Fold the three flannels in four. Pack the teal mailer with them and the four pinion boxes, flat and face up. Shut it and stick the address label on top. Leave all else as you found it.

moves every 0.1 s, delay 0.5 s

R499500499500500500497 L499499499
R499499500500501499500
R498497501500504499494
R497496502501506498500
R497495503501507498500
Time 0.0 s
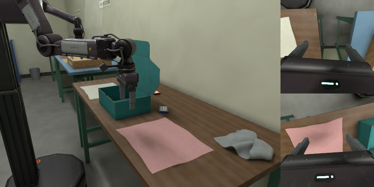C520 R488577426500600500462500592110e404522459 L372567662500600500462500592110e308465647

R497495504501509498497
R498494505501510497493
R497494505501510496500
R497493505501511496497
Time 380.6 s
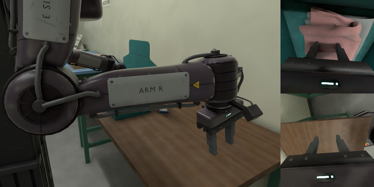C520 R556581357521597512414524456050e467528313 L478612501506600503452500588050e419526441

L504500502
L502499501
L501493500
L500487500
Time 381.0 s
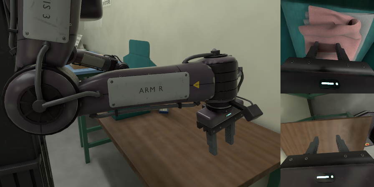C520 R556581357521597512414524456050e467528313 L482613503506600503452500588050e422527443

L499481499
L499477499
L498477500
L496477501501500499500
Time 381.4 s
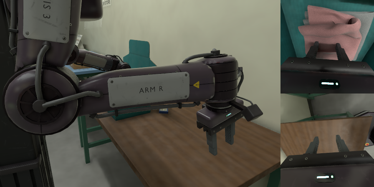C520 R556581357521597512414524456050e467528313 L484612504506600503452500588050e424527444

L493477502502500499500
L490476503502500499500
L489476504503500498500
L488477504503500498500
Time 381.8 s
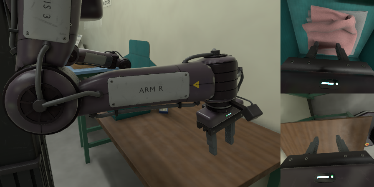C520 R556581357521597512414524456050e467528313 L484605504506600504452500588050e425528441

L487478503503500498500
L489480503503500498500
L490483503503500499500
L493487502502500499500
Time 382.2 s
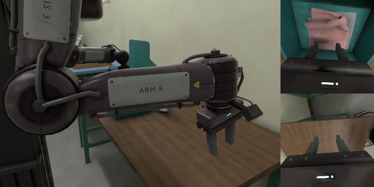C520 R556581357521597512414524456050e467528313 L481594505508599506452499588050e428529436

L495493501
hold
hold
hold
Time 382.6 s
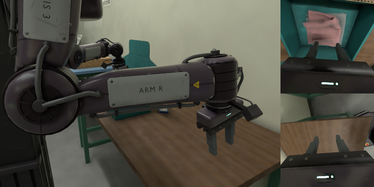C520 R556581357521597512414524456050e467528313 L477586507511599510452496587050e432529430

hold
B500503501
B499509501
L499500500 B498516502
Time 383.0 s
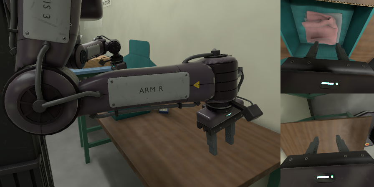C520 R556581357521597512414524456050e467528313 L474581508513598513452495587050e436530429

B498522503
B497528505
B496533505
B496538506
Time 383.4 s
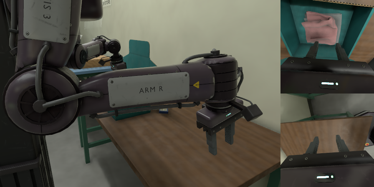C520 R556581357521597512414524455050e467528314 L474581509512598513451495587050e436530429

B496543507
B495548507
B494551508
B494555509
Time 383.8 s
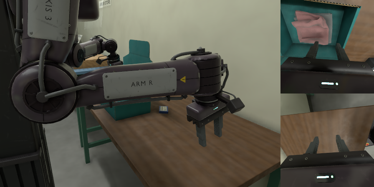C520 R551581368521597512414524454050e464528322 L468581519512598513450495587050e431530437

B494558509
B493560509
B493561509
B493562509
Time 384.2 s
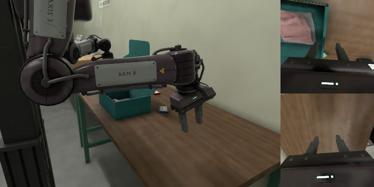C520 R542581388520597513415524453050e456528340 L456581537512598513449495586050e421530454

B493562510
B493562510
B493561510
B493560509
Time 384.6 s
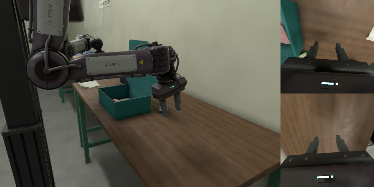C520 R530581415520597513417524450050e445528363 L439582561512598513446495584050e407530476

B494557509
B495555508
B495551508
B495547507
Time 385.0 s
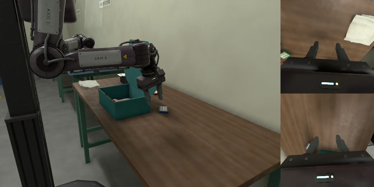C520 R516581442520597514418524448050e433528388 L421582586511598514444495582050e392530500

B495542507
B495538506
B496533505
B497527504
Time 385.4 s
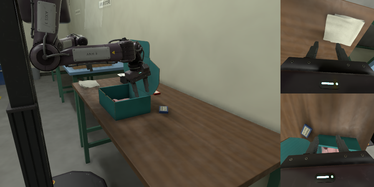C520 R502580467520597514420524446050e421528411 L403582608511598514442495581050e377530522

B498521503
B499515502
B499509501
hold
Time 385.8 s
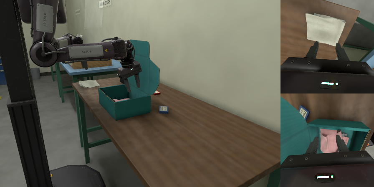C520 R492580485519597514421524444050e411528428 L390582624511598514440495580050e365530538

hold
hold
hold
hold
